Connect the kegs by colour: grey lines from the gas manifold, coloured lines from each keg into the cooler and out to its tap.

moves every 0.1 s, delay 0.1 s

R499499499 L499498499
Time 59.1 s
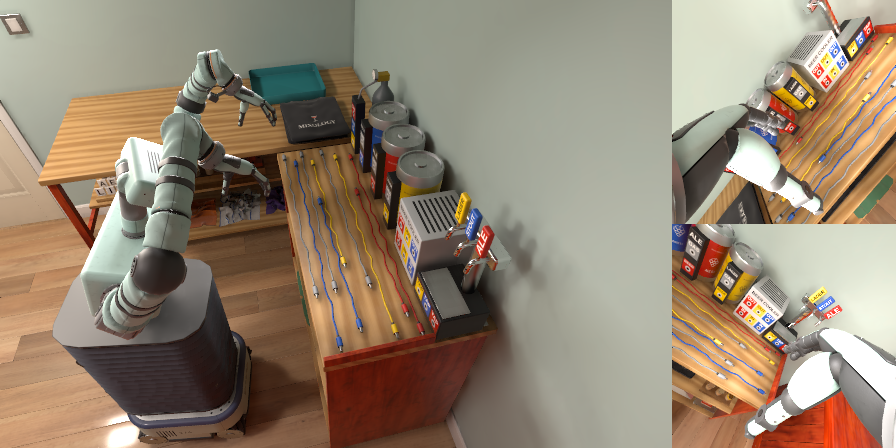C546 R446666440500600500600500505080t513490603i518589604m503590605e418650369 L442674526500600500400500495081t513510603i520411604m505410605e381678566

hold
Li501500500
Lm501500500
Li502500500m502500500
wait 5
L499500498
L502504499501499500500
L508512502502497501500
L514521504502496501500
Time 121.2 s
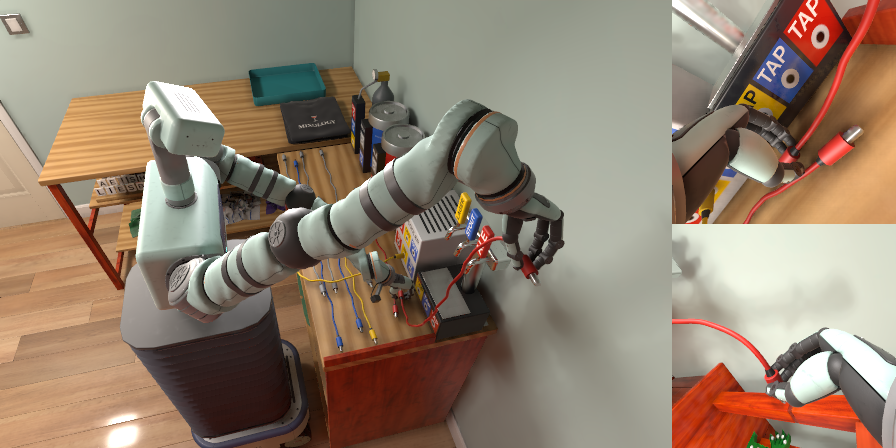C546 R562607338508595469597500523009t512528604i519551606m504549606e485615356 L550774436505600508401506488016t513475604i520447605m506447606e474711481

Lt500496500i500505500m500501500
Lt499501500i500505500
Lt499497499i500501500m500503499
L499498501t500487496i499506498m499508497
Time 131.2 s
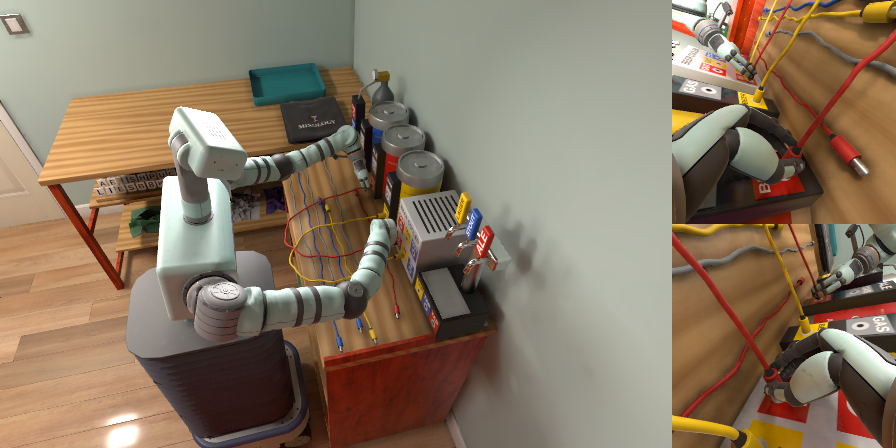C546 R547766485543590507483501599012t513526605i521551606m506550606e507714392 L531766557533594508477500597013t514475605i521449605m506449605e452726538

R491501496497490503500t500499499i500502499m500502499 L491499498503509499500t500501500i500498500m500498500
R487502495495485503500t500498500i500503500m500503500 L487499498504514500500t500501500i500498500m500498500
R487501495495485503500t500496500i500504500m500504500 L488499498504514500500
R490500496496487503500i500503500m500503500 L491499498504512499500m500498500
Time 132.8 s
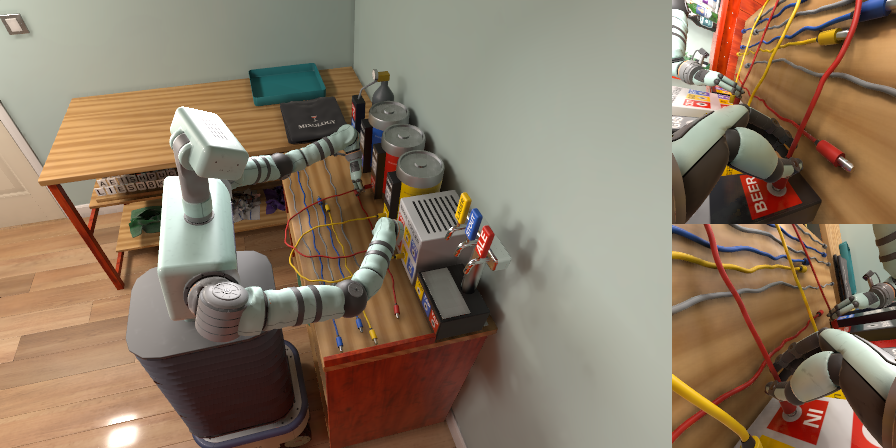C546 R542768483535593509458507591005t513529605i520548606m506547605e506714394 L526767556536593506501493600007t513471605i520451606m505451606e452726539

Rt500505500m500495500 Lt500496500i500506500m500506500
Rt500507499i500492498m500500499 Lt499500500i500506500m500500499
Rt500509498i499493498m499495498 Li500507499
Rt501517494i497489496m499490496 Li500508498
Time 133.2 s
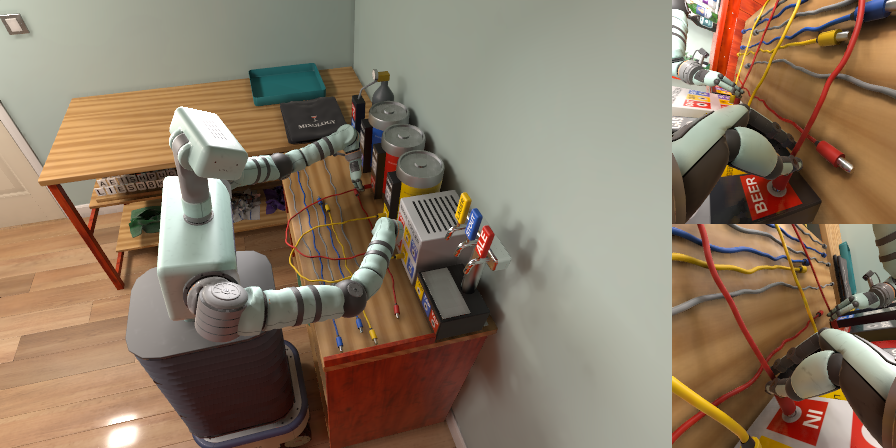C546 R542768483536593509458507591003t514530606i522545606m506546606e506714394 L526767556536593506501493600005t513472605i521455606m505453605e452726539

Rt501520492i496488495m499489495 Lt501486496i498508497m500507498
R502498500t501523491i496488495m499489494 L502497499t502473489i495512494m499513494
R506498502m498489494 L505497500t504464480i493517491m498517490
R510498502t501525490i495487495m497488494 L509497501
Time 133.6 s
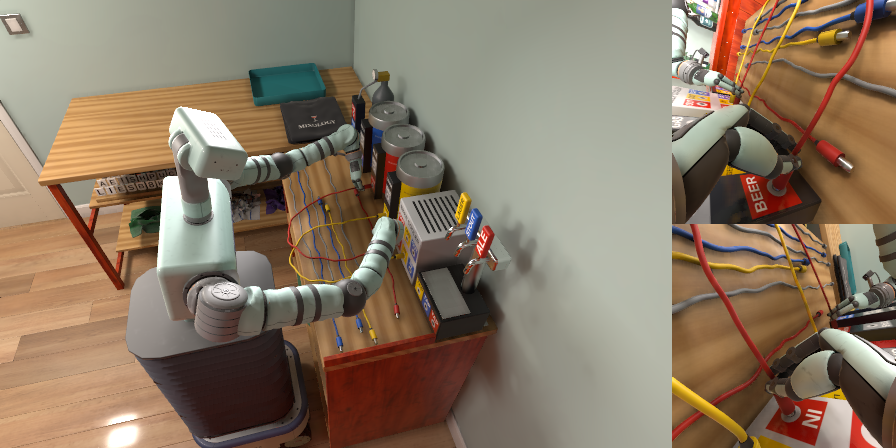C546 R542767484535593509458507591001t514530606i522544606m506545606e506714396 L526766557536593506501493600000t515466604i520458605m505455605e453725539

R513498502t502528488i494485494m497486493 L513498501
R512498502t502531485i492483493m499484491 L513497500t502472484m498516491
R510499501t502534482i491483492m500483490 L511497500
R509499500500501500500t503536479i492480490m499481488 L508497501
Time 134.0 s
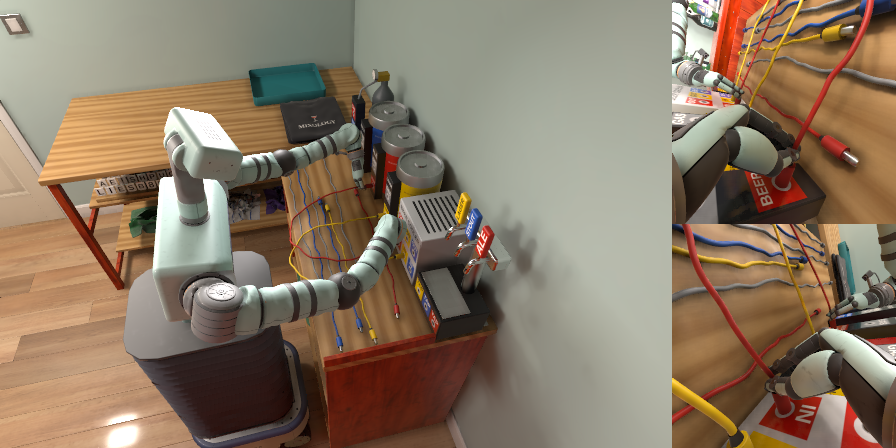C546 R544766484535593509458507590000t515531605i522544606m505545607e504713399 L528765557536593506501493600000t516462602i521456606m506455605e457721538

R509499499t503537479 L508497502m498517490
R510499498 L509498503
R510500498 L509498504
R510501498 L509500503
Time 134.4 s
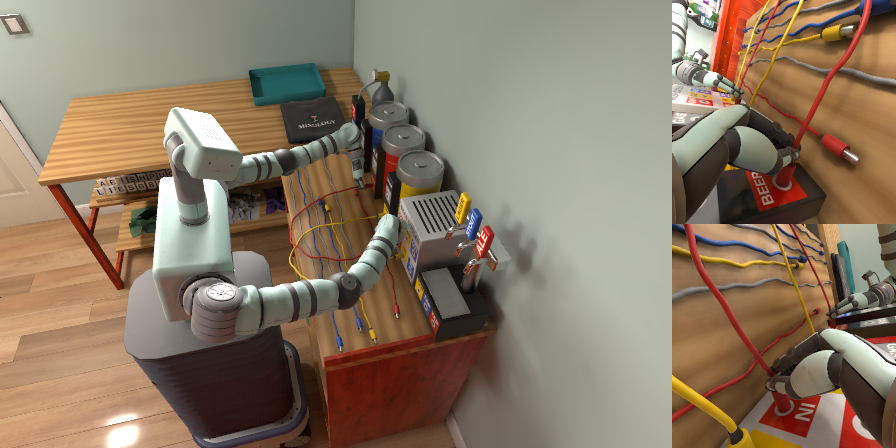C546 R544766484535593509458507591000t515532605i522544606m505546607e504713399 L528765557536593506502493600000t517462602i522456606m506454605e458720538

R510502499 L508500500
R510501500
R509500500 L506499498500499500500
R505500499 L501499497
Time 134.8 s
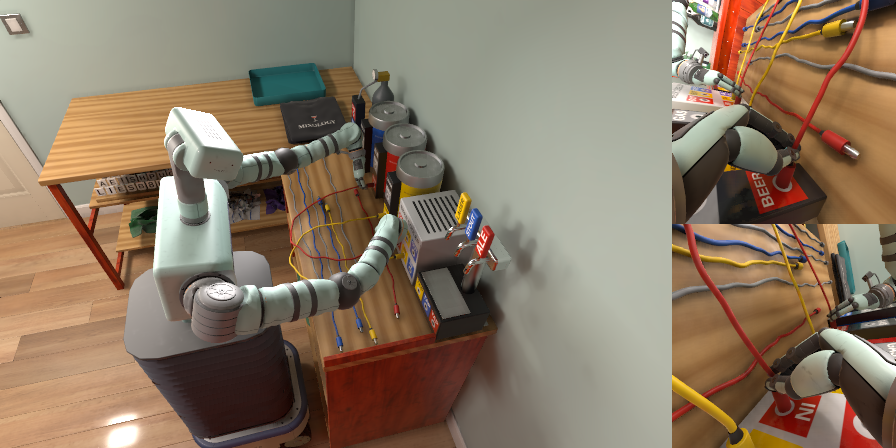C546 R544766484535593509458507591000t516532605i522544606m506545607e505713399 L529765557536593506501493600000t516462603i521456606m506455605e459720537

R500500498 L496499496m498517490
R498500498 L494499496
R498500497 L493498497i494518491
L495498498
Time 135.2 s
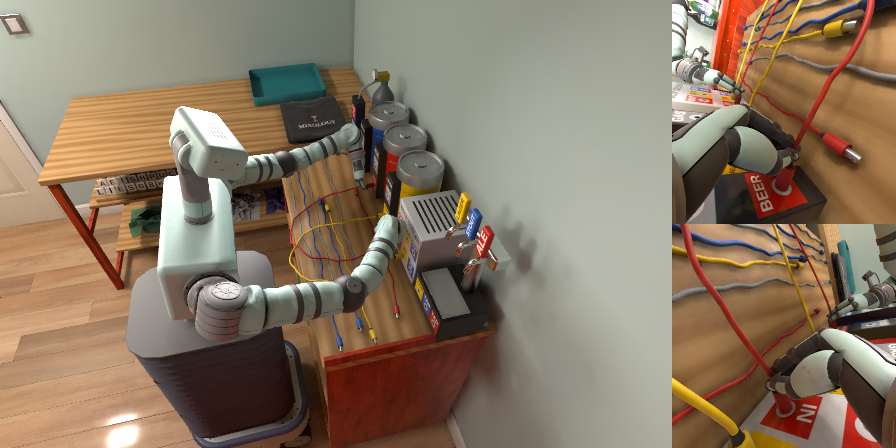C546 R544767484535593509459507591000t515532605i521544606m505545607e506713396 L529766557536593506501493600000t516462603i521456606m505456605e454724539

R501499498 L497498499
hold
hold
hold
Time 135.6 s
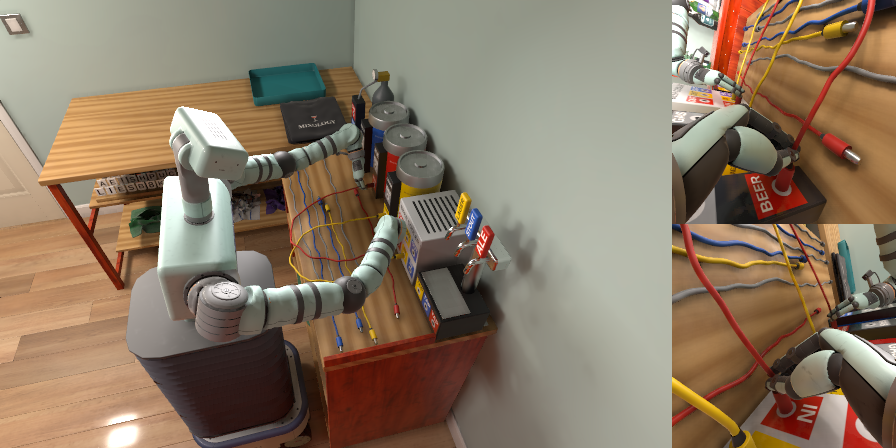C546 R543767484535593509459507591000t515532605i521544606m505545607e506713396 L528766557536593506501493600000t515462603i520456606m505456605e455723538

L499498499
L500498499
L501497499i494519491
hold
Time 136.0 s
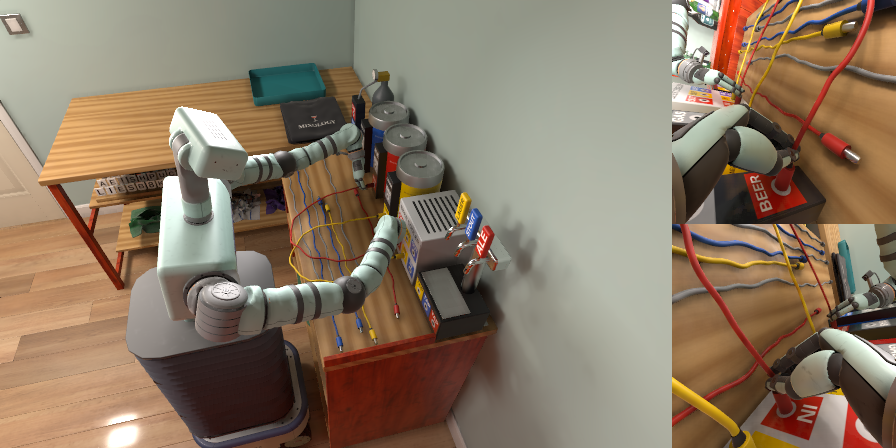C546 R543767484535593509459507591000t515532605i521544606m505545607e505713396 L529766557536593506501493600000t516462603i521456606m505456605e455723538

L501498499
hold
L501498499
hold
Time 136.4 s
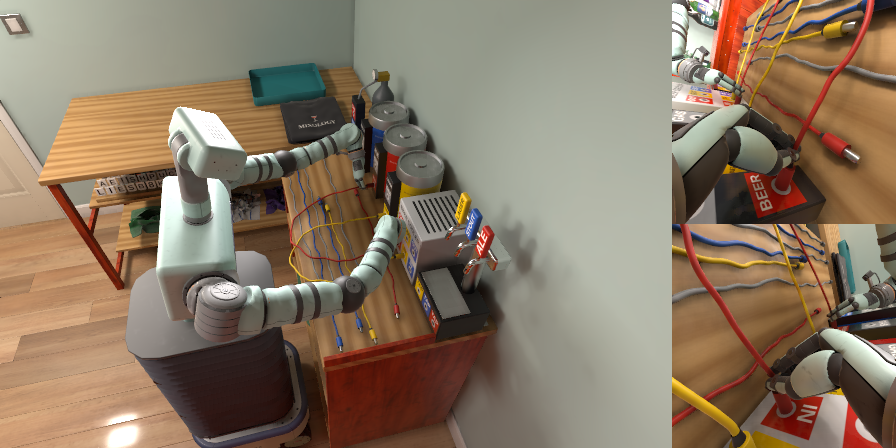C546 R543767484535593509459507591000t515532605i521544606m505545607e505713397 L529766557536593506501493600000t516462603i521456606m505456605e456722538

hold
L503498499
L505498499
L505498499
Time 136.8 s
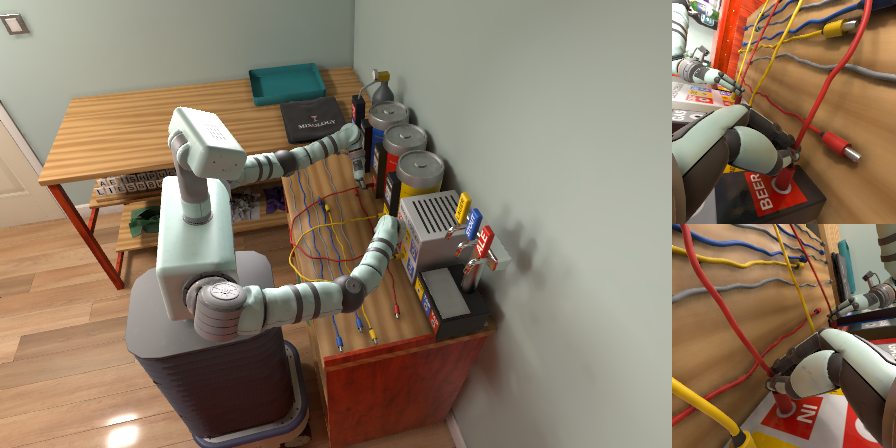C546 R543767484535593509459507591000t515532605i521544606m505545607e505713397 L529766557535593506501493600000t516462603i521456606m505456605e457721538

L506497499t501473484
L506498499
L505498499
L503498498
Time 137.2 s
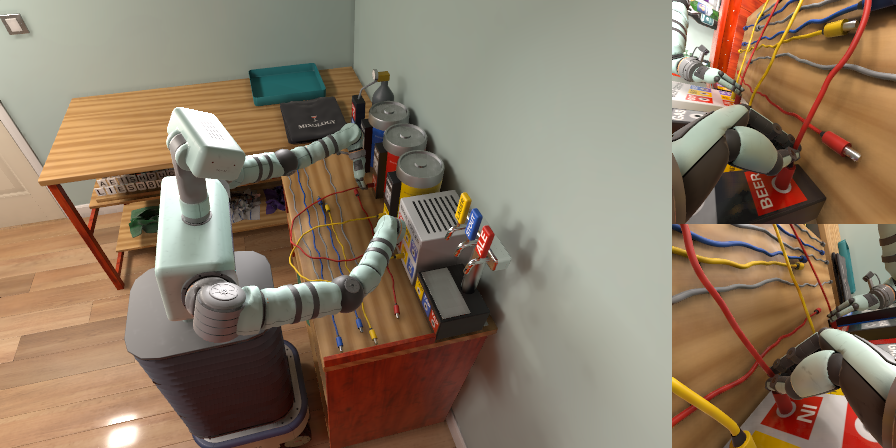C546 R543767484535593509459507591000t515532605i521544606m505545607e505713397 L529766557535593506501493600000t516462603i522456606m505456605e458721538

L500498498
L500498498t501473483m498516490
hold
hold
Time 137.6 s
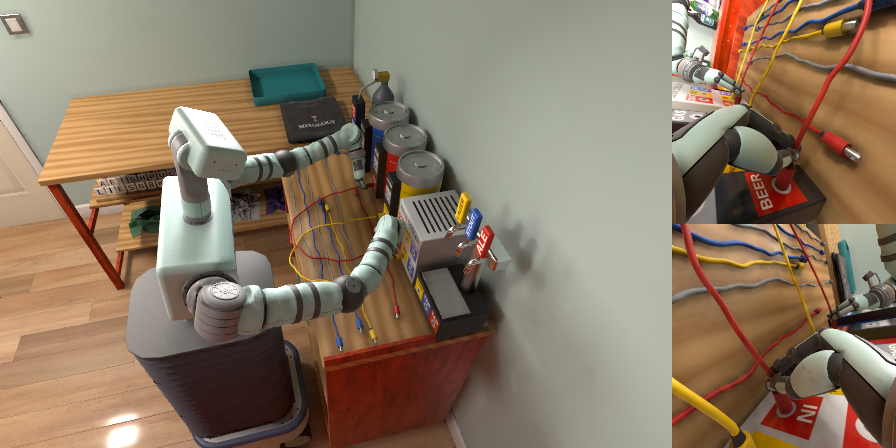C546 R543767484535593509459507591000t515532605i521544606m505545607e505713397 L529766557536593506501493600000t516462603i521456606m506456605e456722538

L499498498
hold
hold
hold
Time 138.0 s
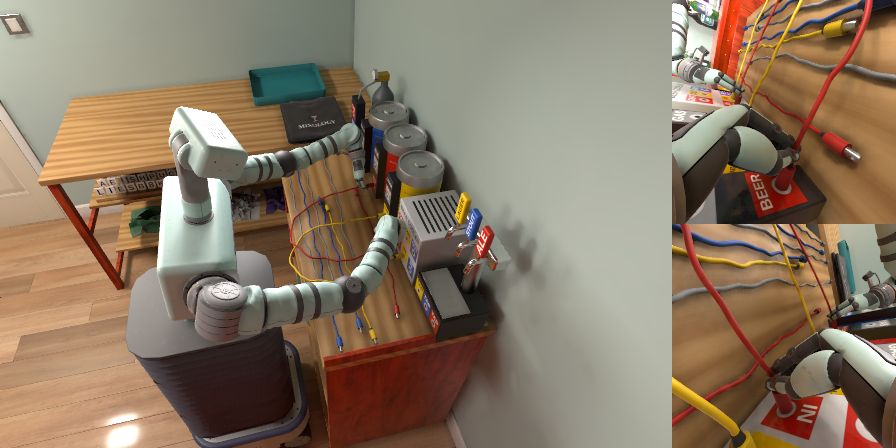C546 R543767484535593509459507591000t515532605i521544606m505545607e505713396 L529766557536593506501493600000t516462603i521456606m506457605e456722538

R499499498t502534481i493481491m498481489 L500498498t501474485i494517492m498515492
R498498498t500521490i496490496m499491494 Lt499486493i497508496m499506496
R498498498t498501498i499504499m500504498 L500497498t497505500i499495499m500494499
R497495498t498491499i499512499m500510498 L500496498t497514501i500487500m500488500
